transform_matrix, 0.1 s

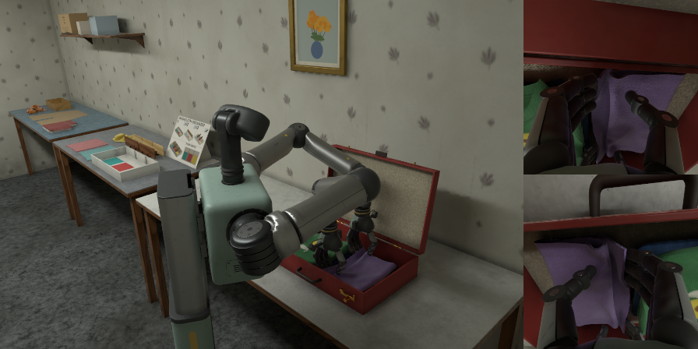R 397 125 54, 4 -5 -100, -47 88 -7, 42, tips 0 -31 145, 23 29 146, 0 29 146, -23 29 146. L 557 213 54, 2 -7 -100, 48 -88 7, 43, tips 0 31 145, 23 -29 147, 0 -29 147, -23 -29 147. Base. Camera -62 -1134 949, 16 92 -36, 98 -20 -6
right matrix: -0.880 -0.473 0.042 0.397 -0.475 0.879 -0.053 0.125 -0.012 -0.067 -0.998 0.054; gripper: 0.042; thumb: 0.000 -0.031 0.145; index: 0.023 0.029 0.146; middle: 0.000 0.029 0.146; ring: -0.023 0.029 0.146
left matrix: 0.879 0.476 0.018 0.557 0.476 -0.877 -0.070 0.213 -0.017 0.070 -0.997 0.054; gripper: 0.043; thumb: 0.000 0.031 0.145; index: 0.023 -0.029 0.147; middle: 0.000 -0.029 0.147; ring: -0.023 -0.029 0.147
base: 0.000 0.000 0.000

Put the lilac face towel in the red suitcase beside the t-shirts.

right matrix: -0.880 -0.473 0.039 0.398 -0.475 0.880 -0.034 0.125 -0.018 -0.049 -0.999 0.069
left matrix: 0.879 0.476 0.017 0.556 0.476 -0.878 -0.053 0.211 -0.011 0.054 -0.998 0.069; thumb: 0.000 0.032 0.145; index: 0.023 -0.028 0.147
